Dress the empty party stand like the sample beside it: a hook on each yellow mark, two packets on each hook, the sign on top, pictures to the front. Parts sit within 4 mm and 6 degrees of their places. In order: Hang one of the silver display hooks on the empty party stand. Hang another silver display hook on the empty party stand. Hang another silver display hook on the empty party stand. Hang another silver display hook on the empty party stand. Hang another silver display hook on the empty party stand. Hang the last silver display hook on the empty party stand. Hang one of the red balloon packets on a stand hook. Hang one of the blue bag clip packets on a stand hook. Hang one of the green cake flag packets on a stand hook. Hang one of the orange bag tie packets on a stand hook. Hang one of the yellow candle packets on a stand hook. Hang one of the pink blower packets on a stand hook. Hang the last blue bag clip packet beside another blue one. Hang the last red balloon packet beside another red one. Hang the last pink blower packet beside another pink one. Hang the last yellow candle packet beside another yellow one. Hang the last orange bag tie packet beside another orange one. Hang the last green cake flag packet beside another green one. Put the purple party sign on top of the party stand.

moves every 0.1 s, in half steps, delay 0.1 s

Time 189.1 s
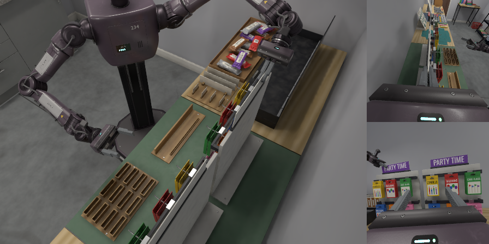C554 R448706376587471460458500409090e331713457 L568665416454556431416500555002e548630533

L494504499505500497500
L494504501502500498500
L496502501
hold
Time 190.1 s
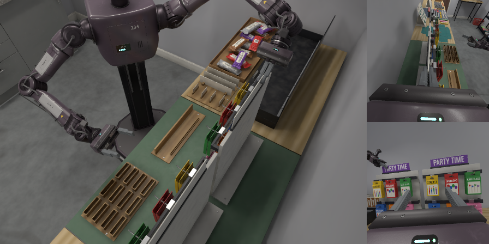C554 R448706376587471460458500409090e331713457 L568665416456559433416500555002e547629531

L497500504
L498498502
L499496504
L506486515
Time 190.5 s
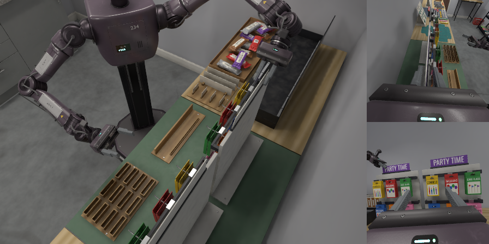C554 R448706376587471460458500409090e331713457 L567666416455560433416499555026e547629531

L515474529
L526458547
L530448564498498500534
L507450576496492501500
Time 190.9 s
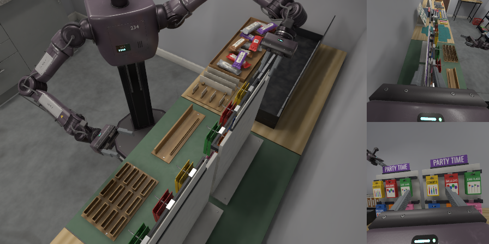C554 R448706376587471460458500409090e331713457 L572659423456559433416500555026e546628535

L474458579493486503500
L441474571491478503500
L421490559491472503500e435474605
L420498551491474505500e441490595
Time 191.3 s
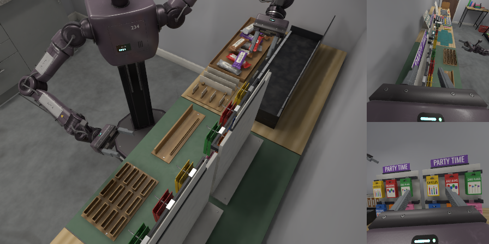C554 R448706377587471460458500409090e331713457 L567652437462555425411500545051e539624555

L427498546493482505500e461516587
L449498536498490502500e479524561
L471496527e490518533
L485496516500500500500
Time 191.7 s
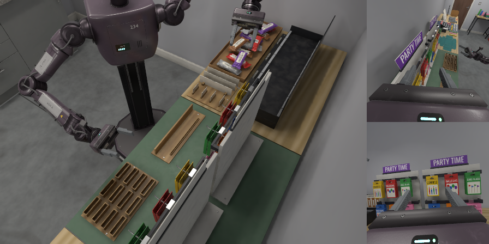C554 R448706377587471460458500409090e331713457 L552652448473550418405500531060e529626575

hold
hold
hold
hold
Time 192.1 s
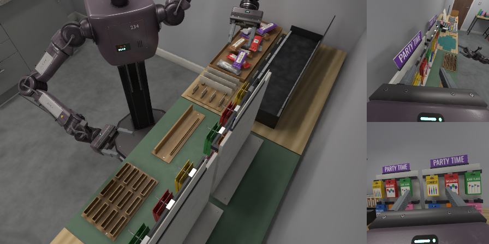C554 R448706376587471460458500409090e332713457 L551652449473550418405500531060e528627577

hold
L500498502
L500498502
hold
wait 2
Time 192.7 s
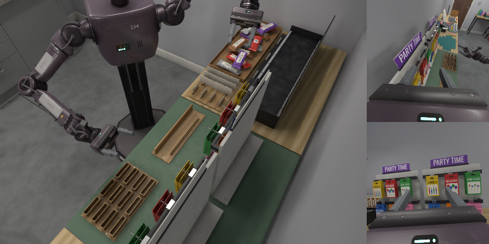C554 R448706376587471459458500409090e331713457 L551652449473550418405500531060e528627577

hold
hold
hold
hold
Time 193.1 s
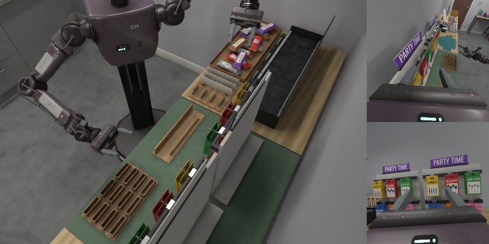C554 R448706376587471460458500409090e331713457 L551651449473550418405500531060e528627577

hold
hold
hold
hold
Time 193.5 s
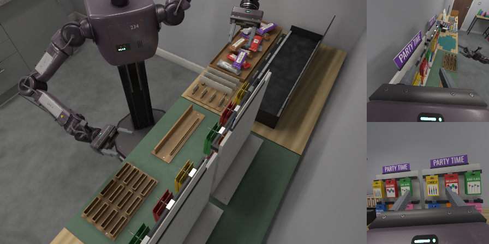C554 R448706376587471460458500409090e331713457 L551651449473550418405500531060e528627577

done
